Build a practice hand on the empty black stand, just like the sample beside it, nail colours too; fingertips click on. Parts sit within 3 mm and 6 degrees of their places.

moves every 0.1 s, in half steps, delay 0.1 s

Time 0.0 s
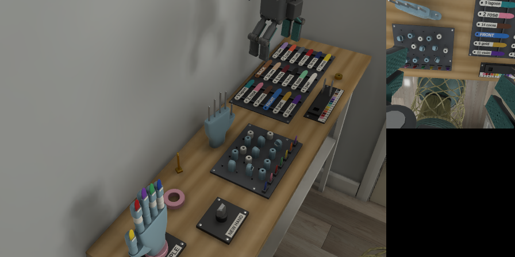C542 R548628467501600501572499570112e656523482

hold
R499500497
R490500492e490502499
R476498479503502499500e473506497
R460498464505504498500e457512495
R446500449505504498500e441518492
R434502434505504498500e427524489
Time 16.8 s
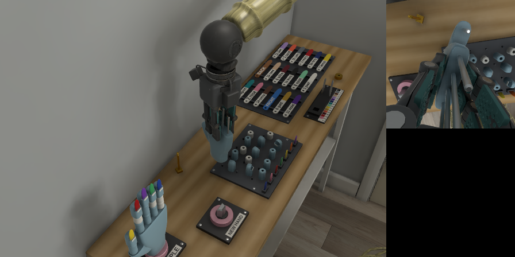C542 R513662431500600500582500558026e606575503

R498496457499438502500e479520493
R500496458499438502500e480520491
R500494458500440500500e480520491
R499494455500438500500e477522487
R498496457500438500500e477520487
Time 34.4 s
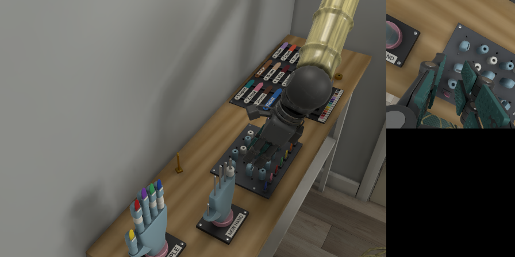C542 R536675421464592516540500591025e611574508

R509520510503518503500
hold
R500500500
hold
R500502500500500500497
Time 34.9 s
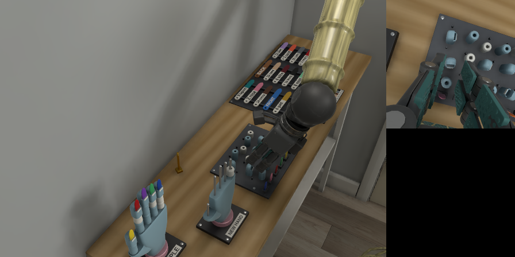C542 R538680424464590523554500584025e609574506

R502516501
R504530501
R502536501
R500530500
R500518500
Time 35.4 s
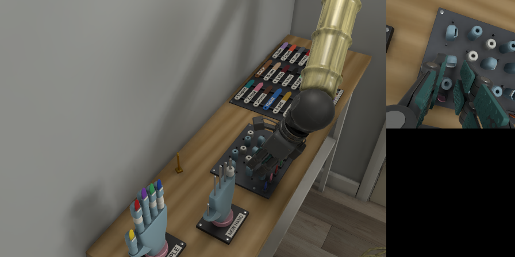C542 R538686424464591523554500584022e607576505

hold
hold
hold
R501498498500500500478
Re501506504
R500500500
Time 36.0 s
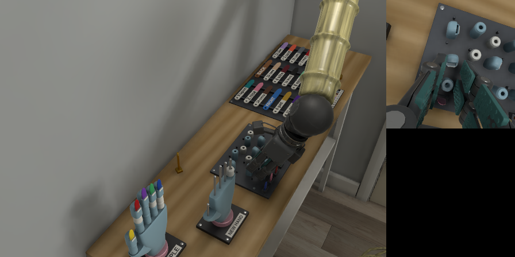C542 R538688424464590523554500584022e606577505

hold
R500492500
R500480500
R497456497500496500500
R491428490500486500500e530468506
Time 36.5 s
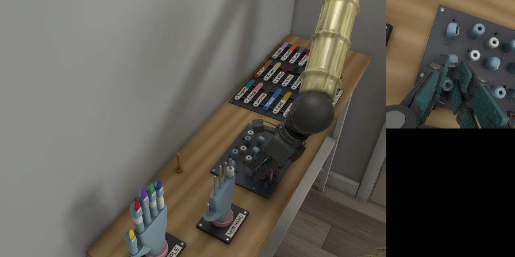C542 R538686424464590523554500584016e607577506

R482414479500470500500e535470510
R472418466500452500500e529480513
R464422459500440500500e522492514
R462424459500438500500e519502519
R462424457499438502500e512510519
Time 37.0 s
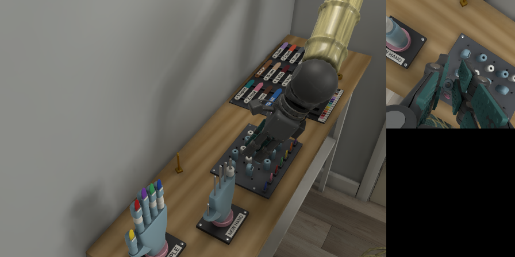C542 R533665417459591510523500597016e614570508

R462426459499438502500e504518518
R464434457499436502500e495528515
R464444457497436501500e485538512
R464452457499438502500e474548508
R464460457499436502500e462554499
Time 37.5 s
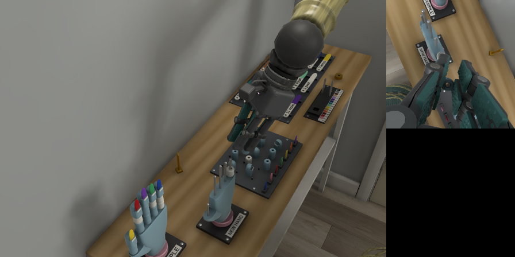C542 R523646405461591485465500594016e614576512

R464470457500438500500e455558495
R464476457500438500500e450560486
R470490464499448502500e455554484
R481510476499466502500e468542489
R491516488499482502500
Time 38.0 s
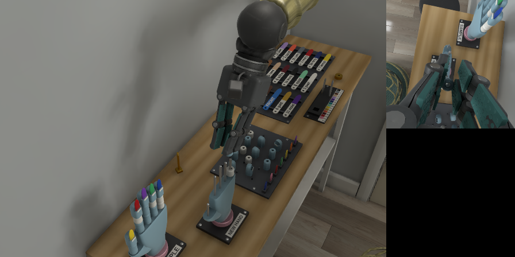C542 R514639394475591466420500561016e602590509

hold
hold
hold
R501504498
R501508498
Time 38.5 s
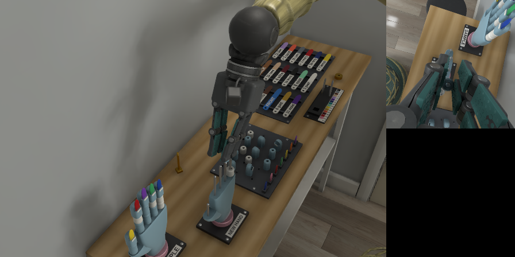C542 R513641393477591464416500554016e600594509

R501510496
R501510496
R501510498
R500508500
hold
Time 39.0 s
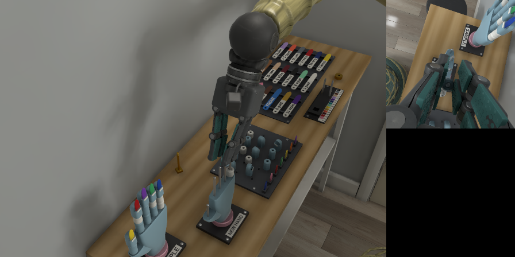C542 R513643392477591464416500554016e600594508

hold
R500500500
hold
R500510500
R500526500e495518502
R500542500e492526504
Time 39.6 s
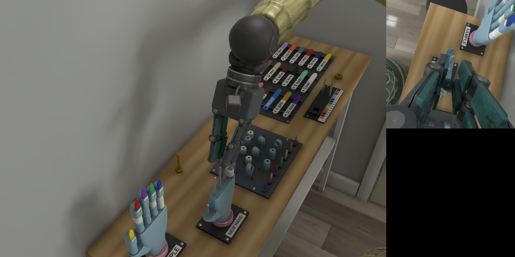C542 R513645392477591464416500554016e600595509

R500552500e494524504
R500548500e496522505
R502538501e494518500
R502526501
hold
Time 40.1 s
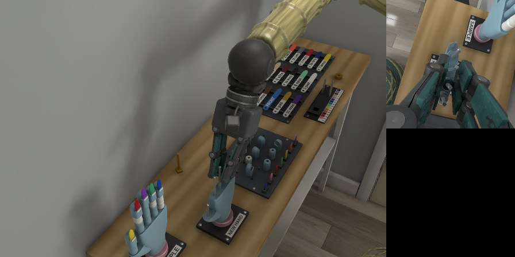C542 R513657392477591464416500554016e598601510

hold
hold
R500500500
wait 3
R500500500500500500510
R500500500500500500509
hold
